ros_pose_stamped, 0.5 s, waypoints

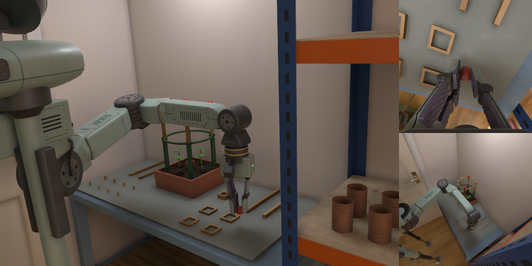R 558 -324 76, 0 0 -100, 14 -99 0, 16. Base. Camera -314 -734 543, 83 50 -25, 50 -87 -7
pose: {position: {x: 0.5576, y: -0.3237, z: 0.0764}, orientation: {x: 0.998, y: 0.068, z: -0.001, w: 0.002}}
gripper: {position: 0.0156}
base: {forward: 0.0000, left: 0.0000, turn_left: 0.000}

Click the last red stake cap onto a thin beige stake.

pose: {position: {x: 0.6047, y: -0.1836, z: 0.2123}, orientation: {x: 0.998, y: 0.067, z: -0.002, w: 0.001}}
gripper: {position: 0.0000}
base: {forward: -0.0001, left: 0.0000, turn_left: 0.000}
